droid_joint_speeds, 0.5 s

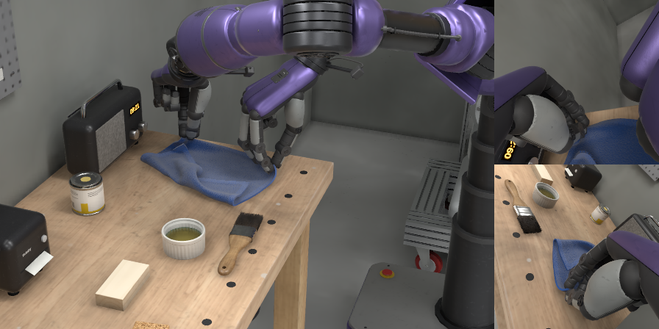R joints 89 -21 -89 87 50 -79 71, 498 425 45, 0 0 -100, 77 64 0, 0, tips 29 75 214, 42 99 219, 10 93 216, -18 75 98, -39 74 89. L joints -52 123 41 107 124 -28 -37, 742 361 47, 10 -2 -100, -49 87 -7, 0, tips 29 -81 213, 41 -96 219, 11 -89 215, -18 -75 98, -39 -73 89. Torso joints 416. Camera -31 2022 940, 31 -82 -48, -94 -35 0

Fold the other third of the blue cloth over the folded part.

[0.01, 0.00, 0.01, 0.00, 0.01, -0.01, 0.00, 1.00, 0.001, 0.003, -0.001, 0.000, -0.003, -0.001, 0.000, 0.000, 0.000, 0.000, 0.000, 0.000, 0.000, 0.000, 0.000, 0.03, -0.02, -0.02, 0.03, -0.04, 0.03, 0.01, 1.00, 0.000, 0.000, 0.000, 0.000, 0.000, 0.000, 0.000, 0.000, 0.000, 0.000, 0.000, 0.000, 0.000, 0.000, 0.000, 0.000]
